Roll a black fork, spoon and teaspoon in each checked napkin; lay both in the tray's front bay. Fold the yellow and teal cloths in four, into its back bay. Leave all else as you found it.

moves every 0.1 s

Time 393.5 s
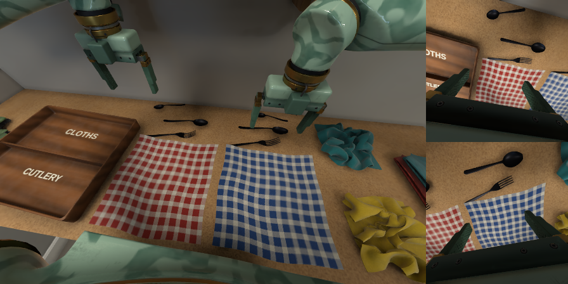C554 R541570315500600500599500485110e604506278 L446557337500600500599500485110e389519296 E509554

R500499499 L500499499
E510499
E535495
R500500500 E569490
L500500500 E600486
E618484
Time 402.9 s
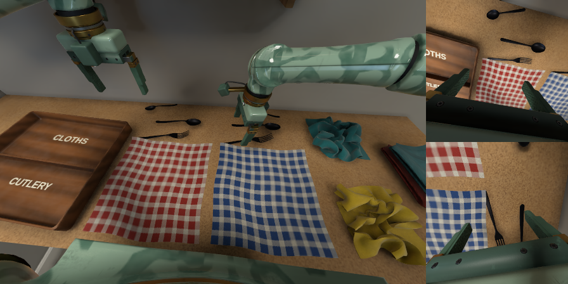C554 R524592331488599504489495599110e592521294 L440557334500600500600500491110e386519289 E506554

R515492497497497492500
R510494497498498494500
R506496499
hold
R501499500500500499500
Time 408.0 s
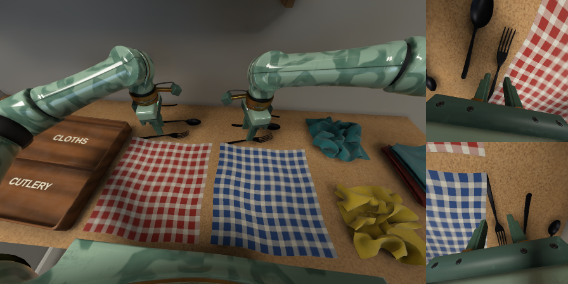C554 R531597329500600500485500599041e592522295 L454596333500600500512500401027e394553295 E506554

R503516499 L501516501
R502513499 L501514500
R501508499 L501508500
L500503499
hold
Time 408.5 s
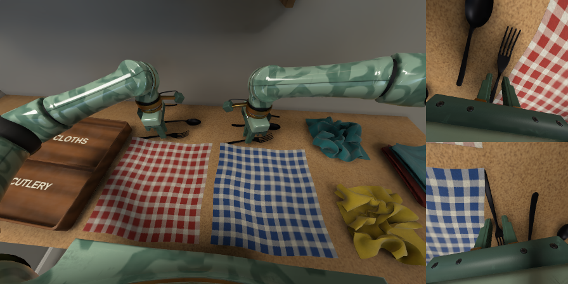C554 R532603329500600500486500599021e593526295 L454602334500600500512500401021e394556294 E506554

hold
hold
L500499500
hold
R500498500
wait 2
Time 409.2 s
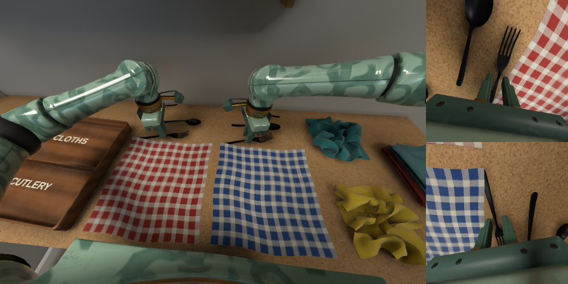C554 R532602329499600500486500599021e593526295 L454602334500600500512500401021e394556294 E506554

hold
R500500499 L500500499
R500501499 L500501499
R500502499 L500502500
R500503499 L500503500
R500503499 L500503499
R500503499 L500503499
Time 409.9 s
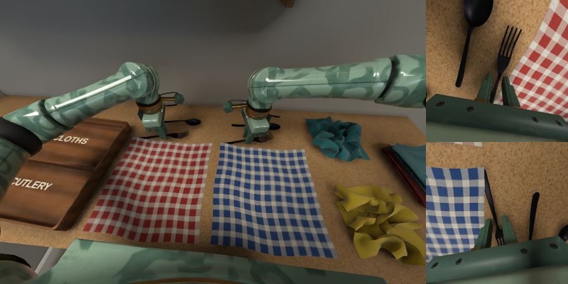C554 R532603329499600500486500599021e593527295 L454604334500600500512500401021e394557294 E506554

R500503500 L500503499
R500504500 L500503500
R500504499 L500503500
R500504499 L500503500e501506498
R500503499 L500503499
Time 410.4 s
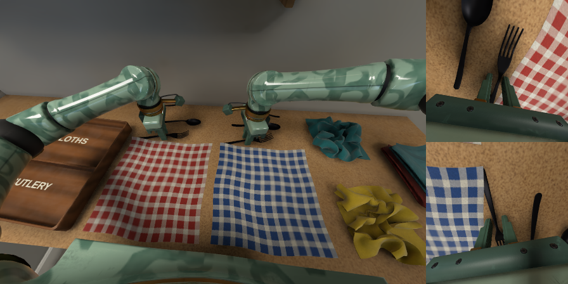C554 R532606329499600500486500599021e592528295 L454606334500600500512500401021e395559294 E506554

R500503499 L500503499
R500504499 L500503500
R500500500 L500500500
hold
hold
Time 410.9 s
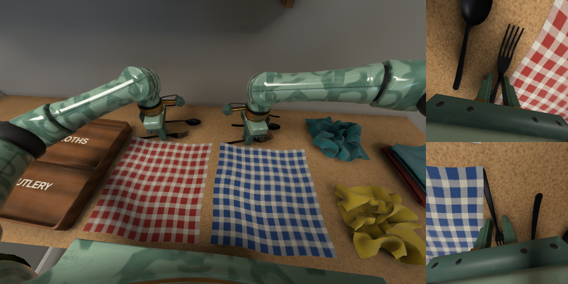C554 R532606329500600500486500599021e592529295 L454606334500600500512500401021e395559294 E506554

hold
hold
hold
R500499499500500500495 L500498499500500500495
R500498499
R500498500500500500495 L500498500500500500495
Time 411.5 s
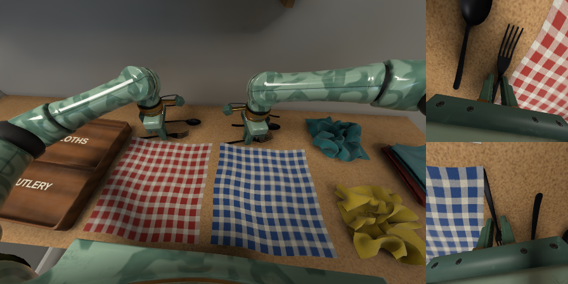C554 R532606329500600500486500599011e592528295 L454606334500600500512500401011e395559293 E506554

hold
R500499499500500500497 L501499500500500500497
hold
R500499500500500500497 L500499499500500500497
hold
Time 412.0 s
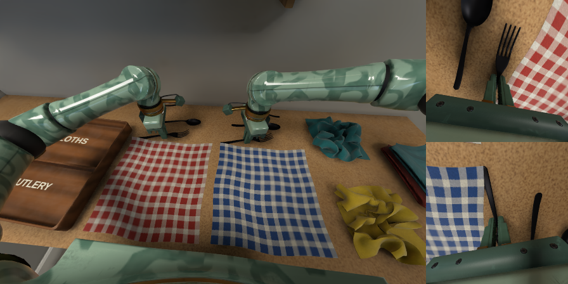C554 R532606329500600499486500599006e592528295 L454606334500600500512500401006e395559294 E506554

hold
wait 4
R503497505501503499500 L502497506501503499500
R505494510501506499500 L504494511501506499500
R506490507500507500500 L505489507500506500500
R506485500500506500500 L504485500500505500500
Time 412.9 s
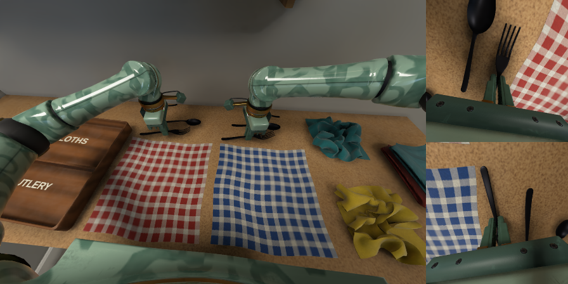C554 R533604332500600500491500600006e592527295 L455604336501600500507500400006e397558295 E506554

R506480493501505500500 L504480494500505500500
R506479490500505500500 L503479490500506500500
R506485489500505500500 L504485489500505500500
R506493487500504500500 L504493488500503500500
R507498484500503500500 L504498485500502500500
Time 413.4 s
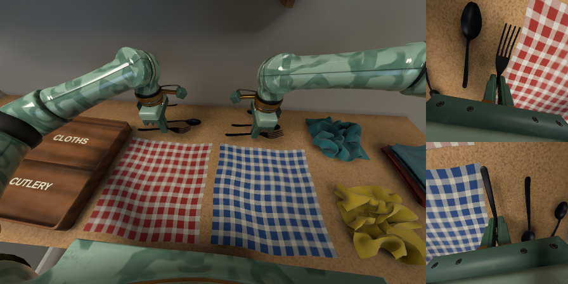C554 R536596327500600501501499600006e597521292 L458596332501600500497500400006e396553296 E506554

R508499481 L504499481500502500500
R508499477499502500500 L504499478500502500500
R509499474 L504499476500502500500
R508499473500502500500 L504500475
R508500472500502500500 L504500474499502500500
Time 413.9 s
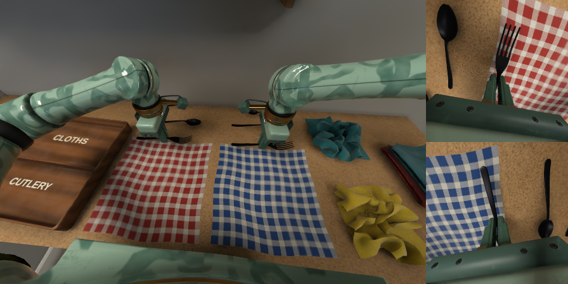C554 R541596316500600501504499600006e604519287 L460596321501600501494501400006e393553295 E506554

R507500472500503499500 L503499475e497501497
R506499474 L502499475500502500500
R505499476499502500500 L502500477
R504500477499502500500 L502501478500501500500
R503504479 L502504479499501500500
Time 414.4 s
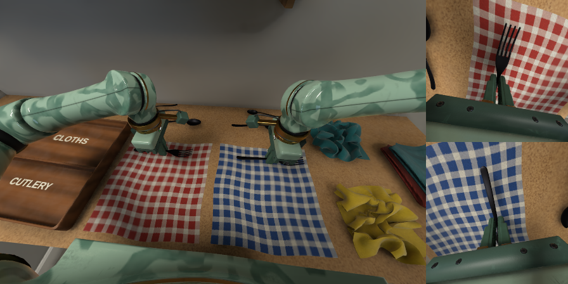C554 R544596303500600501509499600006e610518283 L461596309501600501491501400006e391553293 E506554

R502508480 L501508481
R501512484 L500512485
R500515489 L500514489
R500516494 L500516494
R500515497 L500515498
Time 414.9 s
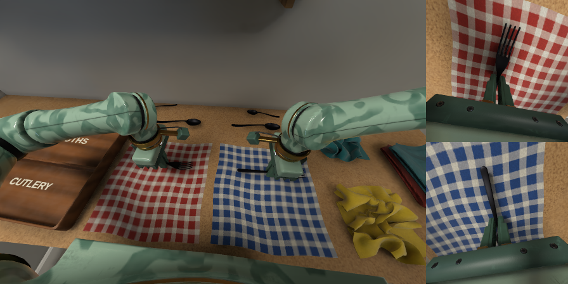C554 R545602296501600500509500600006e611521283 L462601302501600500491500400006e390557291 E506554

R500509499 L500509499
hold
hold
hold
R500499500500500500516 L500500500500500500516
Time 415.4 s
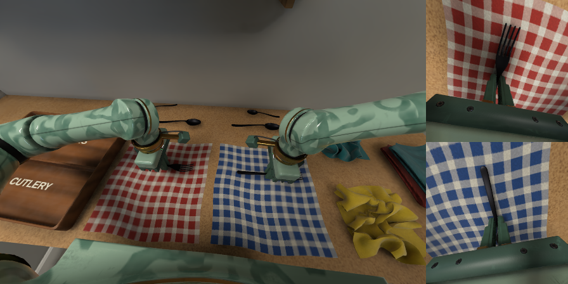C554 R545605296501600500509500600006e611523283 L462605302501600500491500400009e390558290 E506554

hold
hold
hold
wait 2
R501488500 L500487500
R501478501500500500503 L500477501500500500503
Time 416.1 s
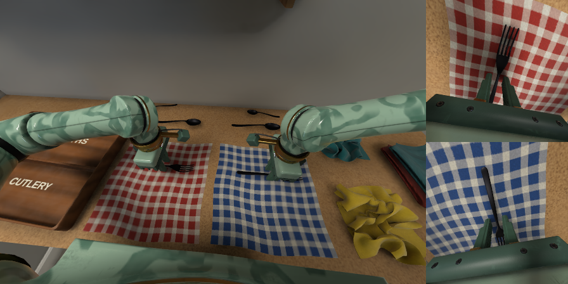C554 R545602296501600500509500600022e611522282 L462601302501600500491500400022e390557291 E506554

R501480503 L500479503
R500489506 L501489506
R500495514 L502495513500500501500e505500505
R500498521 L503496519
R501499528 L504497526
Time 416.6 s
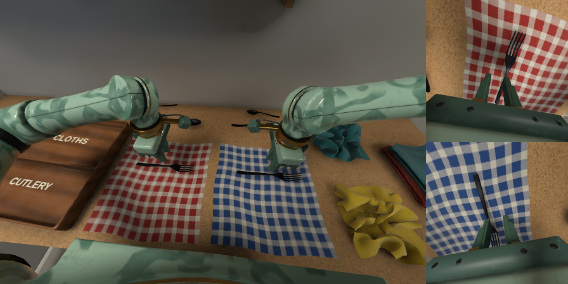C554 R545597301501600500509500600025e611518282 L462597307500600500491500400025e392553294 E506554

R501498534 L504498533
R501498540 L505498538501499500500
R501499543501500501500 L505498541
R501499545 L505498543e518504510
R501499545 L505498543e520505511
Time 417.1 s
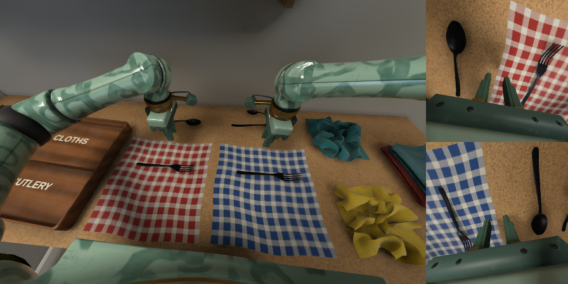C554 R545597322500600500509500600025e605521287 L465596327500600500492500400025e400554299 E506554

R501500542 L505499540e520504511
R502500537 L504500537501499500500e519502510
R502502533 L504502532e518503508
R502504528 L503504527e517505506
R502509524 L502509524
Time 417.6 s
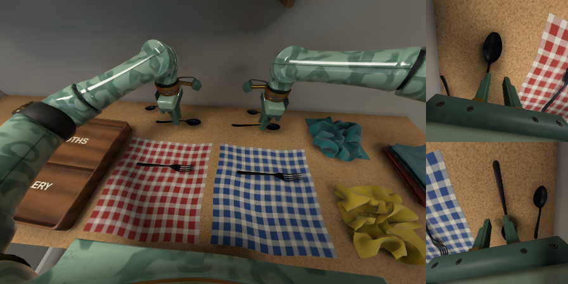C554 R546598342500600500509500600025e597525292 L467597347500600500493500400025e410555304 E506554

R501510521 L502512521
R500508512 L502509512
R500502504
hold
hold
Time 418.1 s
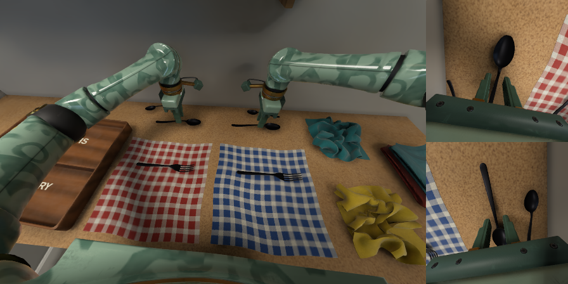C554 R546601347500600500509500600025e594528295 L467601351500600500493500400025e413558305 E506554

R500504499 L499504500
R500508499 L499508500500499500500
R500511498 L500511499
R499509498 L500510499500499499500
R499506499
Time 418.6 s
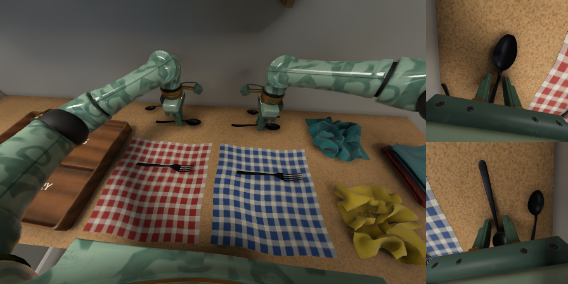C554 R546605346500600500509500600025e594530295 L467605351500600500494500400025e413560304 E506554

L499501499
hold
R500499499 L500500499
R500499499500500500495 L500500500500500500495
hold
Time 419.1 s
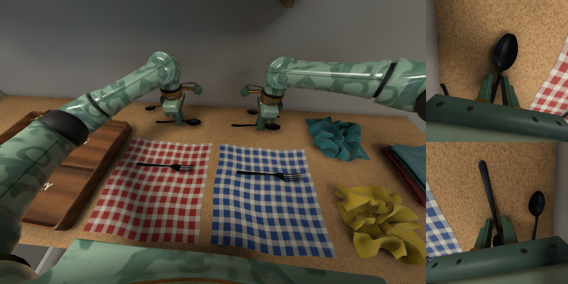C554 R546605346500600500509500600020e594531295 L467605351500600500494500400020e413561303 E506554

R500499499500500500495 L500499499500500500495
hold
R500499500500500500495 L500499499500500500495
hold
R500500499500500500497 L500499500500500500497
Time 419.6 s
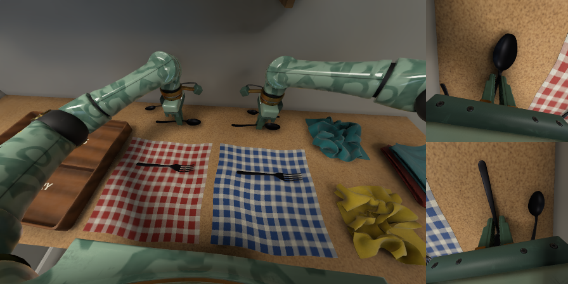C554 R546605346500600500509500600006e594531295 L467605351500600500494500400006e413561303 E506554

Re499496500
R500500499500500500497 L500499500500500500497
R500499500
L500500499
L500500499500500500505
L500499499
R500499499500500500505
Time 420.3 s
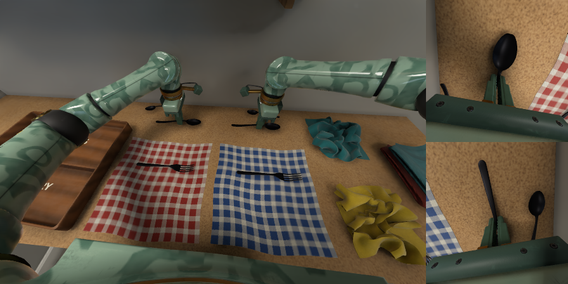C554 R546605346500600500509500600005e594530295 L467605351500600500494500400005e413561303 E506554

hold
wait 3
R500488498 L500488497
R500477496 L500477495
R499476493 L499476492
R499484490 L499484489
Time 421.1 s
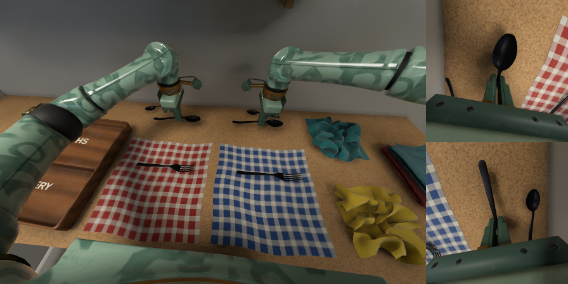C554 R546599345500600500509500600005e595526294 L467599350500600500494500400005e412556304 E506554

R499492486 L498493486
R499496481 L497496481
R498497474 L497498474500501500500
R497497468 L495498469
R497498463 L495499464e482501491
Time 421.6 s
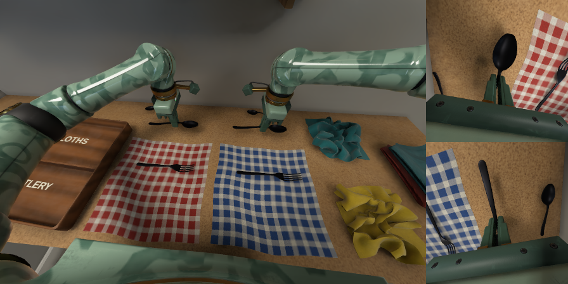C554 R545596334500600501509499600005e601522290 L465596339500600501493501400005e404554301 E506554

R497498460 L494499461e482500490
R497499457 L494499459499501501500e481498489
R497498455 L493498457e482496489
R497499455 L493499457
R497499457 L494500460
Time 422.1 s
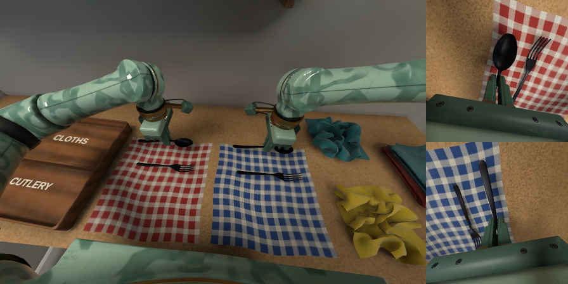C554 R544596312500600501509499600005e608519284 L462596317500600501492501400005e395553296 E506554

R497499461 L495500464
R497500466499500499500 L495500467500501500500
R497501471 L496501472
R497504476e499496500 L496504476
R498511481 L497511481
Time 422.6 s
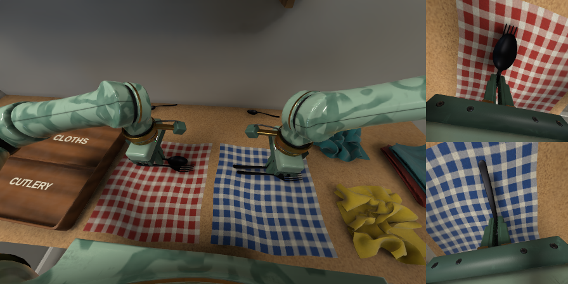C554 R542596295500600500509500600005e609516283 L460597301500600501491501400005e389552291 E506554

R499516485 L498516485
R499512491 L499512491499500500500
hold
L500500499
R500499499
hold
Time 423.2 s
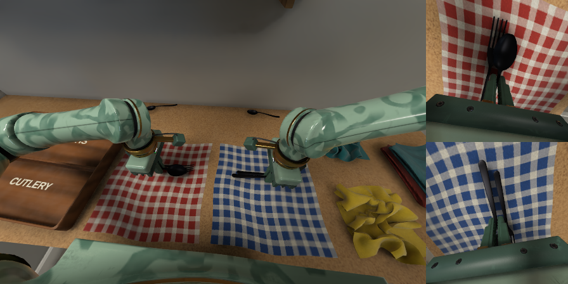C554 R542601291500600500509500600005e609519284 L460601297500600500491500400005e388555289 E506554

hold
L500500500
hold
L500500500
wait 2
R500501500 L500500500
R500503500 L500502500
R500505499 L500504500
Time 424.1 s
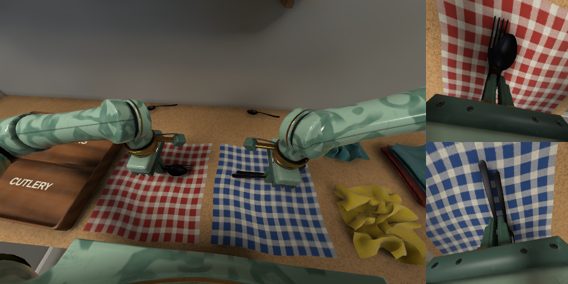C554 R542602291500600500509500600005e609519284 L460602298500600500491500400005e388556289 E506554

R500505499 L499504499
R500504499 L499504499
R500504500 L500504500
R500503500 L500503500
R500499500 L500499500
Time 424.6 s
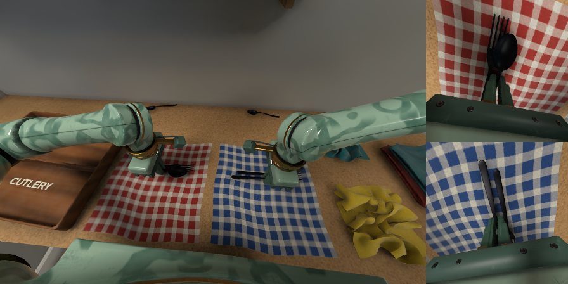C554 R542604291501600500509500600005e608521285 L459604298500600500491500400005e388557289 E506554

hold
hold
R500500499 L500500499
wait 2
R500499499500500500510 L500499499500500500510
R499499499500500500507 L500499498500500500507
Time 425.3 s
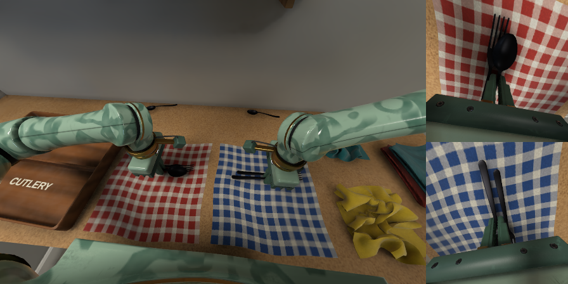C554 R542604291500600500509500600014e609521284 L459604298500600500491500400015e388557289 E506554

R499499498
L500500498
hold
hold
hold
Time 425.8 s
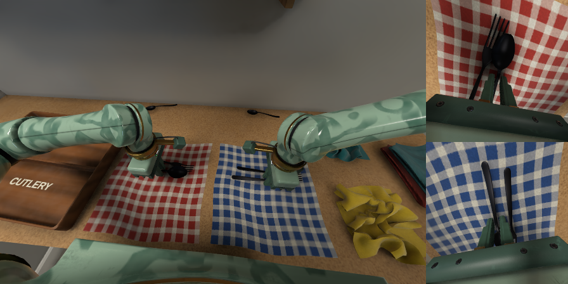C554 R542604291500600500509500600012e608521284 L459604297500600500491500400012e388557289 E506554

R500489500 L499489500
R500480500 L499479500
R501480500 L500480501501500500500
R501488502501500500500 L500487502502499500500
R501493506502501500500 L499493506503499500500
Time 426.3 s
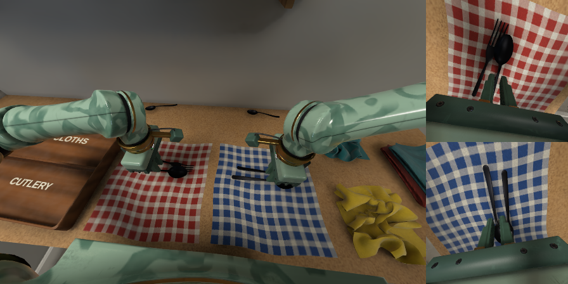C554 R542597292500600501509499600012e609516282 L459596298500600502492502400012e388552290 E506554

R501496509504501500500 L497496509503499499500
R502497514504501500500 L496497514504499499500
R503497518504501500500 L495497519504498499500
R504497523504501500500 L494497524505498500500
R504498527504501500503 L492497528505498499503
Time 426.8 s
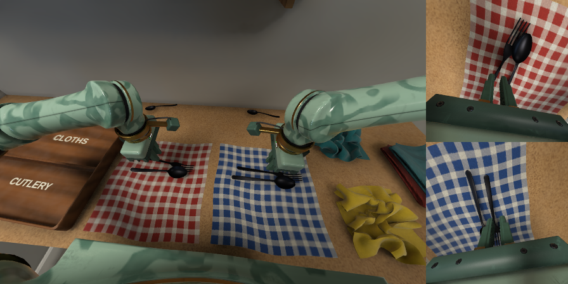C554 R544595301500600508511492599014e610515282 L456595307501600509495509401012e386551289 E506554

R504498531505501499500 L491497532505499499500
R505498535505500499500 L490498536504498499500
R505498538505500500500 L490498539505498499500e501506499
R506498540505501500500 L490498541505498499500e502508500
R506498541505501500500 L489498542505498499500
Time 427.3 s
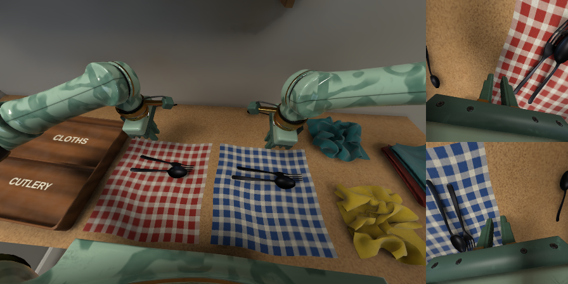C554 R546594320501599516512484598015e609517283 L451594327502599517498517401015e385553288 E506554

R505498541505501500500 L489498543506498499500
R505498541505501500500 L489498543506498500500
R505499540505501500500 L489498542506498500500
R505499538505501500500 L491498540505499499500
R504499535505501499500 L491498537505499499500
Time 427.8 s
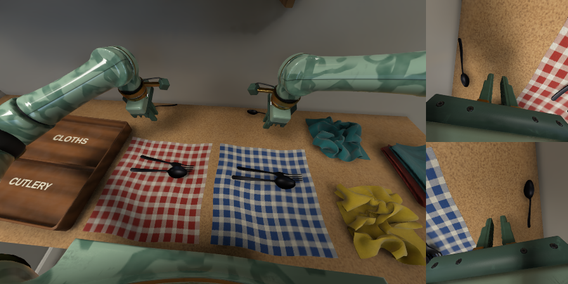C554 R549594341502597523514477596015e605521287 L445593349503597525501525403015e389555290 E506554

R504499532505501499500 L492499534505498499500
R503500529505501500500 L493500531505498499500
R503503527504501500500 L495502528505498499500
R503505525503501500500 L495505526505498499500
R503508522503501500500 L495508524504499499500
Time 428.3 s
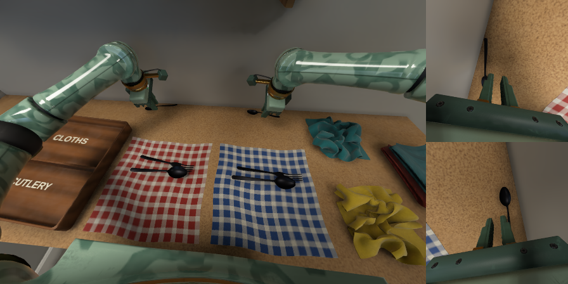C554 R550596356503596529515471595015e600525291 L441595365503595532505532405015e394558293 E506554

R502510521 L496510523503499500500
R502511520503500500500e490508506 L497510521503499500500
R502510518503500500500 L497510518503499499500
R502506510 L499506511503499499500
hold
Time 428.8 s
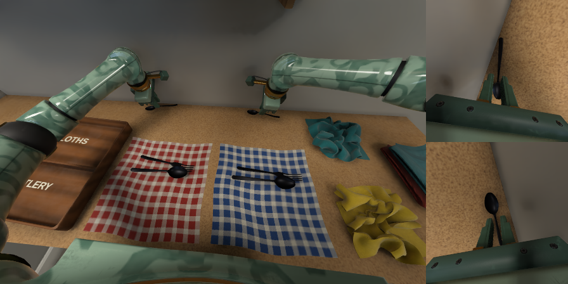C554 R551601364503595532515468594015e596530293 L440600374503593536507535407015e398561295 E506554

hold
hold
L500499499
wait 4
L500498499
hold
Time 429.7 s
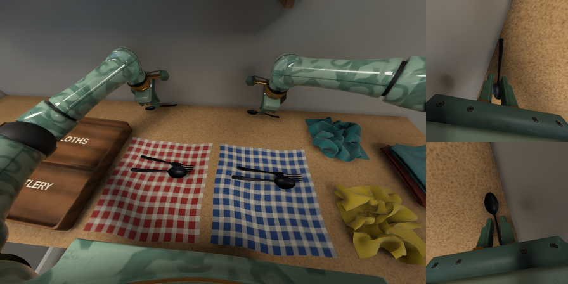C554 R551601364503595532515468593015e596530293 L440600374503593536507536407015e398561295 E506554

hold
hold
L500500500
R499501500 L500502501
R499502501500501500500 L500503501
R500503501 L501504501
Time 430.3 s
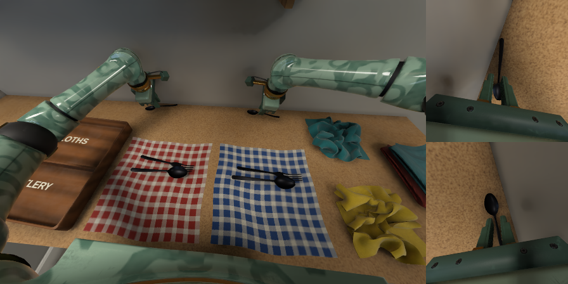C554 R551601365503595532516468593015e596530294 L440601374503593536507536407015e398561295 E506554

R501503500 L501504500
R500503500 L501504500
R500503500 L500504500
R500503500 L500505500499500500500
R500504499 L500505500
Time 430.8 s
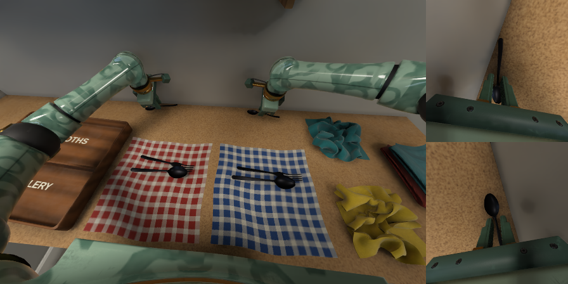C554 R551603365503595532516468593015e595531294 L440604374503594535507535407015e399562295 E506554

R500504499 L500504500500500500500
R500504499 L500504499
R500503500 L499503499
R500503500 L499502499
hold
R500500500 L500500500
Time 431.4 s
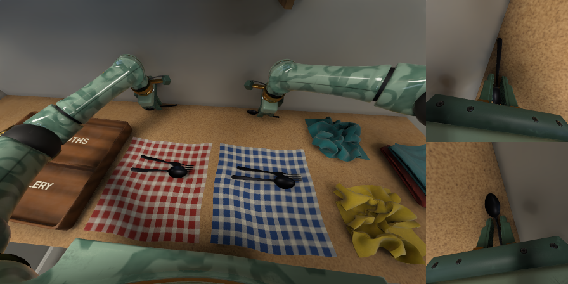C554 R551605365503595532516468593015e595532295 L440605375503593536507536407015e399563295 E506554

hold
hold
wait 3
R500501500501500500495 L499501499500500500495
hold
L500501500500500500497
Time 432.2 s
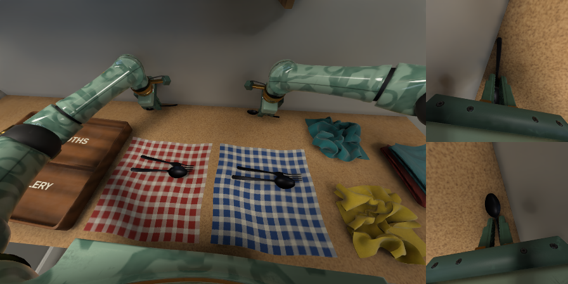C554 R551605365503594533516467593010e595532294 L440605374503593536507535407010e399563295 E506554

R500501500500500500497 L500501500
L500500500500500500497
R499500500500500500497
hold
hold
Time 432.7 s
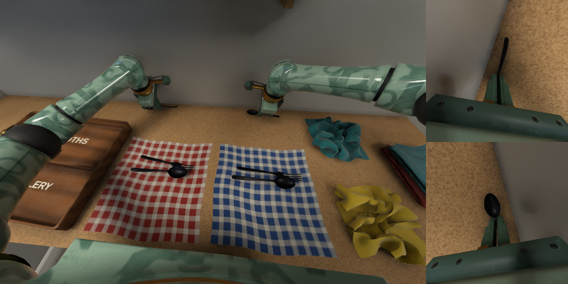C554 R551605365503594533516467593004e595532294 L440605374503593535507535407004e399563295 E506554

hold
R500492497500499500500 L500492497
R500485493500499500505 L500485493
R499482490 L501482489
R498484487499500500500 L501485486499500500500
R497488484498499500500 L501488484498501500500
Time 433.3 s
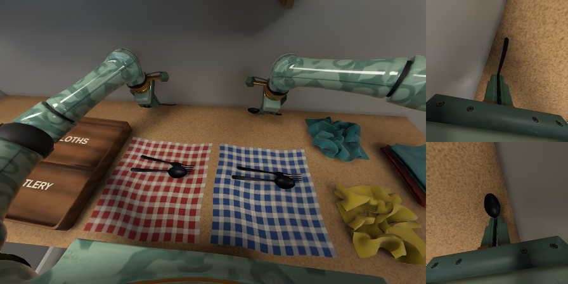C554 R551599361503595532515468593005e598529293 L440599371503593535507535407004e396561294 E506554

R496490481497499500500 L502490481497501500500
R494492478 L502492477497502501500
R493492476497500500500 L502493475497502501500
R492494474497499500500 L503494474497502501500
R492496473497499500500 L504495474497501501500
